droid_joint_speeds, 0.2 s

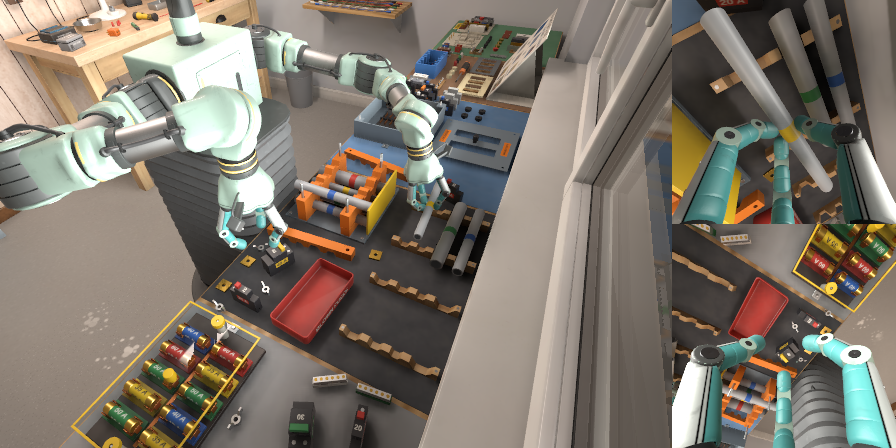R joints 119 59 -104 106 -113 118 6, 449 -337 1011, 0 0 -100, -100 0 0, 50, tips 0 -33 147, 28 16 147, -29 17 147. L joints 83 12 -82 64 -142 101 25, 662 63 851, 25 1 -97, 97 7 25, 17, tips 0 21 147, 10 -10 143, -10 -10 143. Torso joints 289. Base. Camera 812 -667 1492, -36 61 -70, 88 48 -4

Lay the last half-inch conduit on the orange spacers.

[0.00, 0.00, 0.00, 0.00, 0.00, 0.00, 0.00, 0.65, 0.000, 0.000, 0.000, 0.000, 0.000, 0.000, 0.000, 0.000, 0.000, 0.09, 0.17, 0.07, 0.69, -0.12, 0.60, 1.18, 0.99, 0.000, 0.000, 0.000, 0.000, 0.000, 0.000, 0.000, 0.000, 0.000, 0.000, 0.000, 0.000, 0.00]
